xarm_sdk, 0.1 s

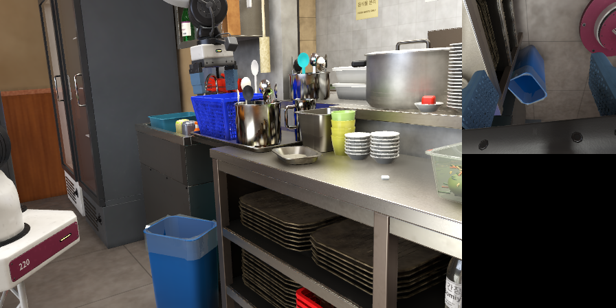R 598 214 1037, 6 -2 -100, -58 -81 -2, 94. Camera 896 -806 1085, -25 95 -21, 97 24 -6
arm.set_servo_cartesian([597.7, 213.8, 1037.1, -179.1, -3.3, -35.6])
arm.set_gripper_position(850)

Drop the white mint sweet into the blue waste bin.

arm.set_servo_cartesian([630.3, 205.4, 1030.0, -178.1, -6.2, -33.2])
